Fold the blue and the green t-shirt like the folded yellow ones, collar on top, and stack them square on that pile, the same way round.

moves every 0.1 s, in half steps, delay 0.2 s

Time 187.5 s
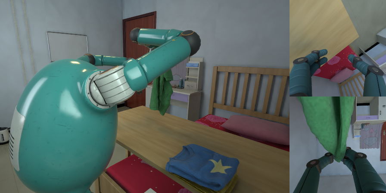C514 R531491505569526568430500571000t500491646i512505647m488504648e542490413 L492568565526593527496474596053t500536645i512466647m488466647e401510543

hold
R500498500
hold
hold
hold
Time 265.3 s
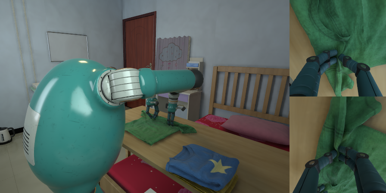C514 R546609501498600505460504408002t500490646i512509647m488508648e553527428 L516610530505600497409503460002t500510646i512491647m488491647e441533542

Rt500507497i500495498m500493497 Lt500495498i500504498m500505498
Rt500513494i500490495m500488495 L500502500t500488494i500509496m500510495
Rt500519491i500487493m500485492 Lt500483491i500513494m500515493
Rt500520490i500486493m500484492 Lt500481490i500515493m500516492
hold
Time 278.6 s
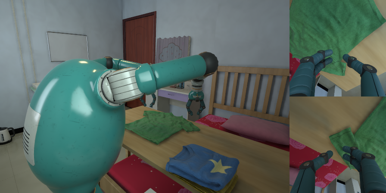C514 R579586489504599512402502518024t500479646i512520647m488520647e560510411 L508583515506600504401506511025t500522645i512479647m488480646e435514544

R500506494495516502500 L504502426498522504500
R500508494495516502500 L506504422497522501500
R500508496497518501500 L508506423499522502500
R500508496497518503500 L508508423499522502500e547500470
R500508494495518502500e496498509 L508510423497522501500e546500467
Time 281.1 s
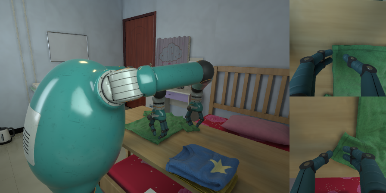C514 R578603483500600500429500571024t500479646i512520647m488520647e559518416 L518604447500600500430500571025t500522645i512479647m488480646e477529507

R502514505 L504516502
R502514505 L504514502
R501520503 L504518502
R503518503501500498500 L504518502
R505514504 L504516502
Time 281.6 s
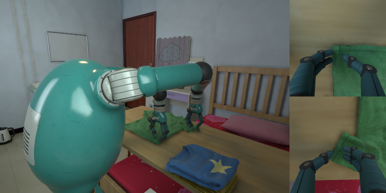C514 R578606484499600500430500571024t500479646i512520647m488520647e558519418 L519607447500600500430500571025t500522645i512479647m488480646e477530507

R503512503 L504512502
R499508502 L502508501
hold
hold
hold
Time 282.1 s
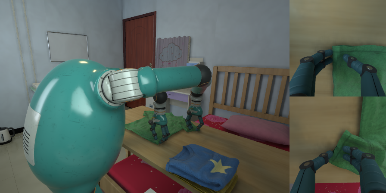C514 R579610485500600500430500571024t500479646i512520647m488520647e558522419 L520610447500600500430500571025t500522645i512479647m488480646e477533506

R500502500 L500502500
R500504500 L500504500
R500506500 L500506500
R500506500 L500506500
R500508500 L500506500
hold
L500506500
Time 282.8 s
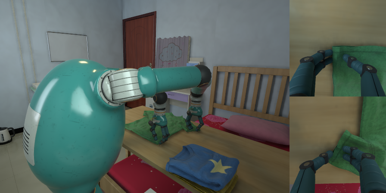C514 R579610485500600500430500571024t500479646i512520647m488520647e558522420 L520611447500600500430500571025t500521645i512479647m488480646e477533506

Lt500501501
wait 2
R500506500t500505500i500496501m500496501 Lt500497501i500505500m500505500
R499506502 L497504501t500496501
R497506503t500505500 L497504503i500505500
R497506503t500506500i500495500m500495500 L496506505t500495500i500505500m500505500
R498506504t500505500i500495500m500495500 L496504505t500495500i500505500m500505500
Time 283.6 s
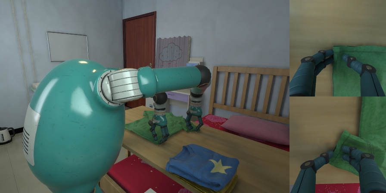C514 R578610486500600501430500571017t500482646i512517647m488517647e558522420 L520611447499600500430499571020t500519645i512482647m488482647e477533506

R498504504t500505500i500495500m500495500 L497504503t500496500i500505500m500505500
R497504501t500506500i500496501m500496501 L498504504t500496500i500505500m500505500
R497504501t500505500i500496501m500496501 L498504506t500496500i500505500m500505500
R497506501t500506499i500496500m500496500 Lt500496501i500505500m500505500
Rt500506500i500495500m500495500 L499506502t500496501i500506500m500505500
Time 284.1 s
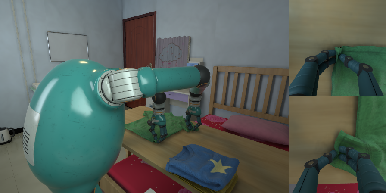C514 R577610487500600500430500571004t500489646i512510646m488510646e557523421 L519611448500600500430500571007t500513645i512489647m488489647e477533507

Rt500506500i500495500m500495500 Lt500496501i500506500m500505500
Ri500495500m500495500 L500506500t500501500i500506500m500506500
Rt500501499i500494500m500494500 Li500507499m500507499
Rt500508497i500495498m500495498 L502506501t500496498i500505498m500504498
Rt500514493i500490495m500490495 Lt500489496i500508496m500507496
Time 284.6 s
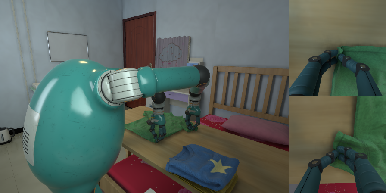C514 R576610487500600501430500571000t500493647i512506648m488507648e557522421 L518611449500600500430500571000t500509646i512493648m488493648e476533508

R503508497t500520490i500487493m500487493 L499504502t500483493i500512493m500510494
Rt500520489m500486493 Lt500482492i500513493m500512494
Rt500520490
Rt500519490
hold
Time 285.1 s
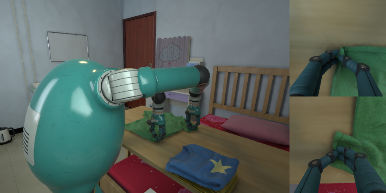C514 R577610487500600500430500571000t500494647i512505647m488506647e557523421 L518611449500600500430500571000t500509645i512495647m488495647e476533508

R501506498
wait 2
R500498500
R497488501 L500500500499500497500
R494478504 L500498500
R493472508 L499496502499500497500
R492472510 L499494502497500497500
R489472511 L497494501
R487472512 L497494501496498498500
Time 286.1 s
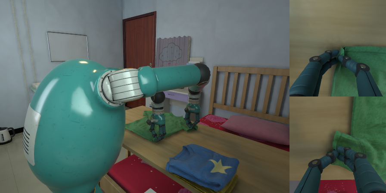C514 R575606488500600500430500571000t500494647i512505647m488506647e557520421 L518611449501600499430501571000t500508645i512495647m488495647e476533509

R486472514 L497494503497498497500
R482472517 L497494503495500496500
R479472520497500501500 L497494503495502496500
R478474523e485484522 L496494505495500496500
R476476527500500500500e485484522 L494494504495500496500
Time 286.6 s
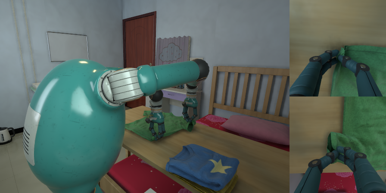C514 R572598492500600500430500571000t500494647i512505647m488506647e556516422 L518609450504600496430506571000t500508645i512495647m488495647e474532512

R473480528e485490520 L493494508493500495500
R471484529e485494522 L491494507492500493500
R470488531e483496526 L490492509490500492500
R468492530e482500527 L489494511490500492500
R467492532e480500527 L488494513491500490500
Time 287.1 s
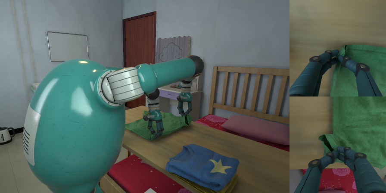C514 R565591499500600500430500571000t500494647i512505647m488506647e552512428 L516607451510599491430514570000t500508645i512495647m488495647e470532518

R467494534e478502528 L487496512489500489500
R466502531e477508530 L487500512489500491500
R467506532e477510530 L488502513489500491500
R468512530e477512530 L491504511489500489500
R468518530 L490506509489500489500
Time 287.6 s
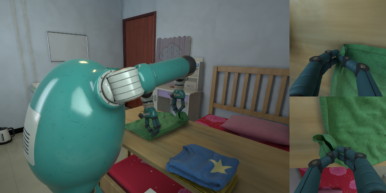C514 R555590507500600499430501571000t500494647i512505647m488506647e546513436 L513605454519596481432527569000t500508645i512495647m488495647e462533527

R473514530 L490504509489500489500
R472518525 L491504507490500492500
R475520524 L493506508492500493500
R478520521 L493506506492500493500
R479522520 L493506506493500495500
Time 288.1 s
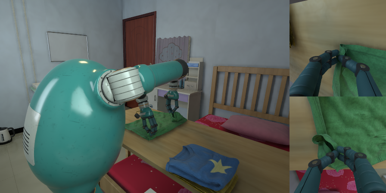C514 R547593515500600499430501571000t500494647i512505647m488506647e539517444 L511606456528592472435540565000t500508645i512495647m488495647e453537534

R482522518 L496504505495500496500
R482524517 L497506503495500496500
R485524515 L497506503495500496500
R488524514 L494506504495500496500
R488522513 L495506502497500497500
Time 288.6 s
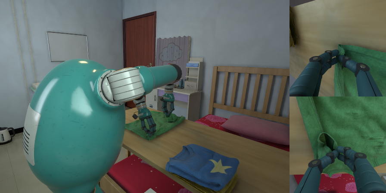C514 R541599520500600499430501571000t500494647i512505647m488506647e534523449 L509607458533588467438547563000t500508645i512495647m488495647e448540537

R491516507 L497504501499500497500
hold
R500502500 L500502500
hold
hold
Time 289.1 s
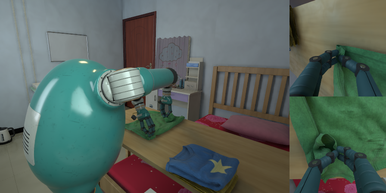C514 R539604523500600499430501571000t500494647i512505647m488506647e530527451 L509608458535587465439550562000t500508645i512495647m488495647e445542539

hold
hold
R496500505503500499500 L497498503
R494502509503500497500 L493498506
R493504512503500497500 L493498508
R490506513504500495500 L493500508
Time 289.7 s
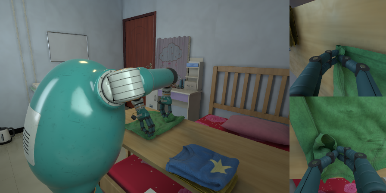C514 R538604524501600500430500571000t500494647i512505647m488506647e530527452 L508608458535587465439550562000t500508645i512495647m488495647e445542539

R490506513506500496500 L490500509
R491506511506500496500 L490500509
R493508512504500495500 L491502507
R493508512504498495500e488496508 L491502507
R494508510504500495500 L493502508
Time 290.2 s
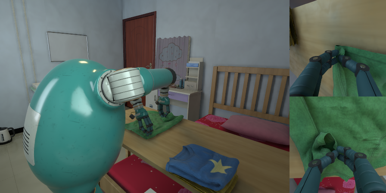C514 R536606527504600504430500571000t500494647i512505647m488506647e529528452 L506608461535587465439550562000t500508645i512495647m488495647e442542541

R493506508503500497500 L493504506
R496506505503500499500
hold
R502500501
hold
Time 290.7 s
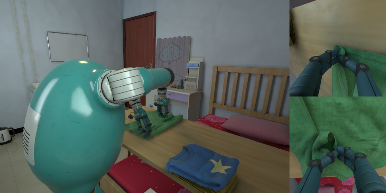C514 R535608529507599508430500571000t500494647i512505647m488506647e526528454 L504609462535587465439550562000t500508645i512495647m488495647e439542542

hold
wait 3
R501500498 L503500499
R502500494
R503500493497500501500 L503500499497502501500
R504500491 L503500497
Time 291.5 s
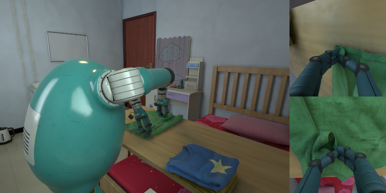C514 R535608529507599508430500571000t500494647i512505647m488506647e527528453 L504609462535587465439550562000t500508645i512495647m488495647e440542542

R502500490 L503500497500500500500
R504498491499500502500 L503500497
R504500491 L503500497
R504502491497500501500
R503500493497500501500 L503500499
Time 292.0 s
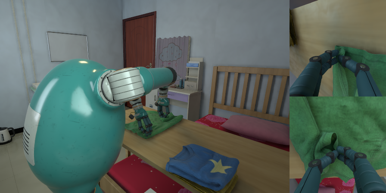C514 R536607527506600506430500571000t500494647i512505647m488506647e529526452 L505609461535586464439550562000t500508645i512495647m488495647e440542541

R502500494 L503500499
R502500496
L501500498
hold
hold
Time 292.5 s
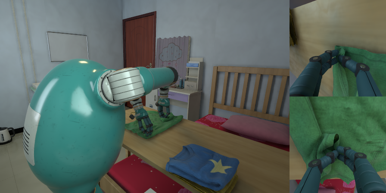C514 R536608525505600505430500571000t500494647i512505647m488506647e530526451 L506609461535586464439550562000t500508645i512495647m488495647e441542541

R497500501m500487494 Lt500485493
R497498503t500511494i500494496m500493496 L499498502t500491495i500506496m500506496
R497498503t500496498i500506499m500505499 Lt500504499i500494499m500494499
R497498503t500486499i500514500m500513500 L499498502t500512500i500486499m500486499
R497500503t500484499i500515500m500515500 L497498501t500514501i500484500m500485500
R496500505t500486500 L497496501
Rt500494500i500505500m500506500 L499496502i500494501m500495501
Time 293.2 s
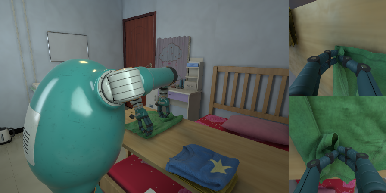C514 R536607526505600505430500571001t500491645i512509646m488509646e530526452 L505609461535586464439550562003t500511644i512491646m488491646e441542541

R497500503 Lt500501500
R497498503 L499498502
R497498503 L499496502
R498500504
L500500500
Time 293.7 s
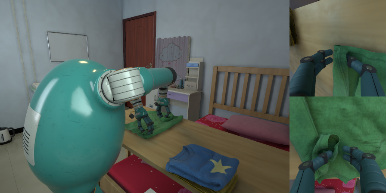C514 R535607526505600505430500571025t500478645i512520646m488520647e529527452 L505608461535586464439550562025t500521646i512479647m488480647e440541541

hold
hold
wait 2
R496500505 L497500503505500504500
R489500511 L493500506509500510500
R486500514 L491498505512500513500e525472491
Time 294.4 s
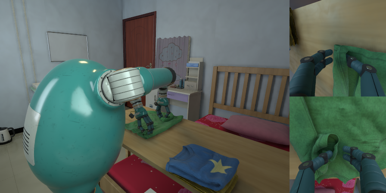C514 R535607527505600505430500571025t500478645i512520646m488520647e528527453 L505608462535586464439550562025t500521645i512479647m488480647e440541542

R486500514 L491500507514500512500
R486500514 L490500509516500513500
R485502515 L487500510515500515500
R484500519 L487498512515500515500
R481500520 L486498514517500518500
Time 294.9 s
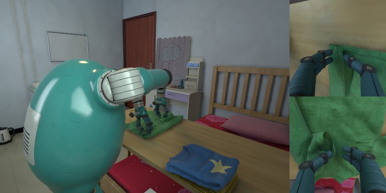C514 R532607530505600505430500571025t500478645i512520646m488520647e523529455 L503608463526593473435538566024t500521645i512479647m488480647e446535539

R478498521 L485500515518500518500
R478498521 L484500517520500519500
R482498517501500498500 L482500518520500519500
R485494511 L481498520517500518500
R489486506 L479494524513500512500
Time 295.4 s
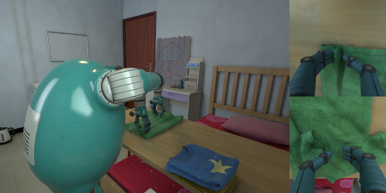C514 R526607535505600505430500571025t500478645i512520646m488520647e511535460 L498608468509599490430513571024t500521645i512479647m488480647e453529535

R488478502 L476488527506500507500
R487468495499500502500 L475478531
R485460489498500504500 L475468535e463468526
R485460485498500504500 L477466536
R483464482497500503500e526454489 L477470534
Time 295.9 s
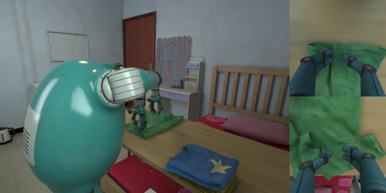C514 R522602536505600505430500571025t500478645i512520646m488520647e512531460 L491605475500600499430500571024t500521645i512479647m488480647e452525536

R489470480497500503500e520458489 L480474533
R492476477 L480478533
R497478471498500504500 L483480532
R503480467497500503500 L485482531
R505482465 L488482530
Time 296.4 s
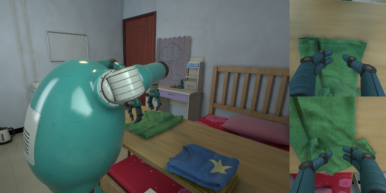C514 R518593532503600503430500571025t500478645i512520646m488520647e520519457 L485597485500600499430500571024t500521645i512479647m488480647e441517542

R507484462497500503500 L488484530
R510486459 L488486530
R512488460 L491486529
R512490460499500502500 L491488527
R514490460498500504500 L492490525
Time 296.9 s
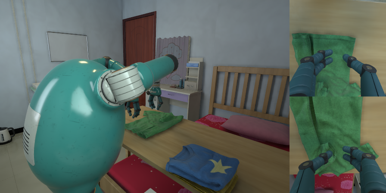C514 R520588521501600501430500571025t500478645i512520646m488520647e531511449 L482592493500600499430500571024t500521645i512479647m488480647e431514546

R513492464e524480473 L494490521
R511496468497500501500e518480477 L496492520
R506498479 L497496512
hold
hold
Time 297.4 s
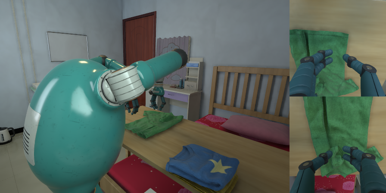C514 R524586511500600501430500571025t500478645i512520646m488520647e538505441 L480589499500600499430500571024t500521645i512479647m488480647e424512547

hold
R503502503i500501500m500501500 L500500517
R509504506500502500500 L497500533
R510506506 L497500544
R512508507500502500500 L497500549503500499500
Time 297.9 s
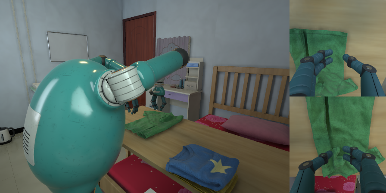C514 R524586510500600500430500571025t500478645i512520646m488520647e539505441 L479589501500600499430500571024t500521645i512479647m488480647e423512548

R513508510500502500500 L499500551e471492503
R511508509500502500500 L500500552
R512508507500504500500 L505498556
R514510508 L504500558
R513510510500502500500 L508500559
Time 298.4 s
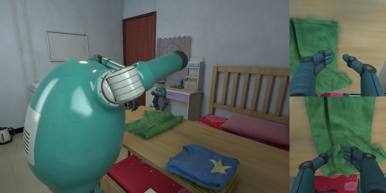C514 R527587513500600500431500573026t500478645i512521646m488521647e539507442 L479589515500600500430500571024t500521645i512479647m488480647e415511549

R511510509500502500500 L513500559
R510512506501504498500 L517500559
R512512507501504498500 L522500557
R510512506500504500500 L527504556
R510512506 L530508560
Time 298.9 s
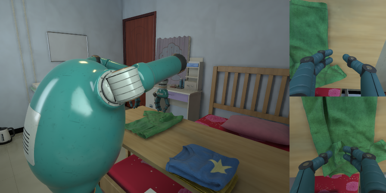C514 R531590515500600500433500575026t500478645i512521646m488521647e538511444 L482589531500600500430500571024t500521645i512479647m488480647e411513550

R509512506500502500500 L532510559e525506497
R509512506500504500500 L533512557
R509512506500504500500 L535514553
R507514505500504500500 L532520548
R505512504 L531520541
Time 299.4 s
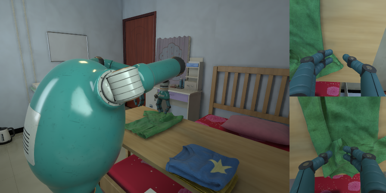C514 R533594517500600500436500577026t500478645i512521646m488521647e537514445 L490591547500600500430500571024t500521645i512479647m488480647e417515549

R504514502 L526522532
R502516501 L522526526
R500514500 L521530524
R500514500 L518532518
R500514500 L515532515
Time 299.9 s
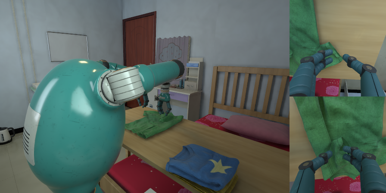C514 R535598517500600500437500578026t500478645i512521646m488521647e536518446 L498597557500600500430500571024t500521645i512479647m488480647e425521548

R502508501500502500500 L508520507
hold
R498500499 L500498500
hold
R500502500t500497500i500503500m500503500
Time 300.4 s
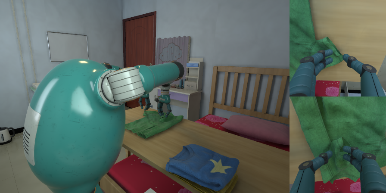C514 R535600518500600500438500578026t500478645i512521646m488521647e536519446 L501603560500600500430500571024t500521645i512479647m488480647e429526547

R502506501
R500510500t500497500
R499514502
R499514502500498500500
R500516500
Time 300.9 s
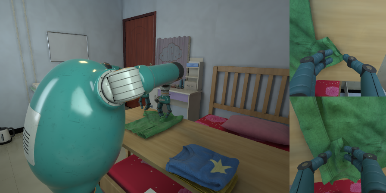C514 R535601518500600500438500578031t500476645i512523646m488524647e536520447 L501603560500600500430500571024t500521645i512479647m488480647e429526547

R502514501e497502503
R502514501
R501512503501500498500
hold
hold
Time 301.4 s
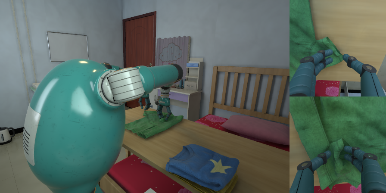C514 R535606518500600500437500578032t500475645i512524647m488524647e535522448 L501603560500600500430500571024t500521645i512479647m488480647e429526547

hold
Rt500505500i500495500m500495500
R501500498
Rm500495500
Rt500505500i500495500m500495500
Rt500505500i500495500m500495500
